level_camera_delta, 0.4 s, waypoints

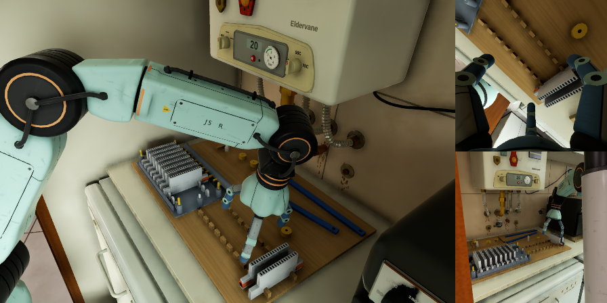R 55 477 469, -18 97 17, 72 25 -65, 129, tips 0 -73 146, 62 36 147, -63 36 147. Base. Camera 580, 1 53 85, 100 -1 0

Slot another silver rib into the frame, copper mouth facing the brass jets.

R521499483500529500499t500500500i500501500m500500500 B500500500
